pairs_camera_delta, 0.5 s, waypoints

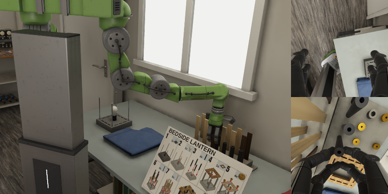R 346 215 1450, -4 94 34, -46 29 -84, 12, tips 18 -14 146, 18 14 146, -18 6 145, -18 -4 146. L -589 -169 1828, -3 94 34, 87 -14 47, 126, tips 18 74 147, 18 -74 147, -18 -74 147, -18 74 147. Base. Camera 826, 4 -94 -34

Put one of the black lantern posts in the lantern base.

R: position x=+4 y=-84 z=-32 grip=-12 thumb thumb_x=+0 thumb_y=+24 thumb_z=-13 index index_x=+0 index_y=-33 index_z=-20 middle middle_x=+0 middle_y=-33 middle_z=-23 ring ring_x=+0 ring_y=+34 ring_z=-24 | L: position x=+0 y=+0 z=+0 rotation rx=+0.0 ry=+0.0 rz=-0.1
